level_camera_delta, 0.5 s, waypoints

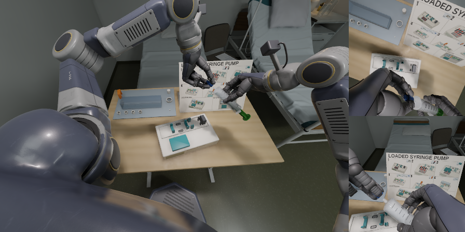R 191 326 324, -56 82 -7, 13 18 98, 25, tips 15 25 124, 21 65 125, 4 65 125, -13 64 122, -28 62 109. L 124 280 347, 76 57 -30, 48 -81 -34, 4, tips 16 -38 124, 24 -58 125, 7 -57 125, -10 -42 56, -22 -42 51. Base. Head 26 54. Camera 1495, 0 81 58, 100 0 0

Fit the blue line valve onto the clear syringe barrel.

R501500500500500500485t501528490i499485496m500492497r501496499 L511508493502498503496t501484494i498508497m499508496r500500500l501501500 B500500500
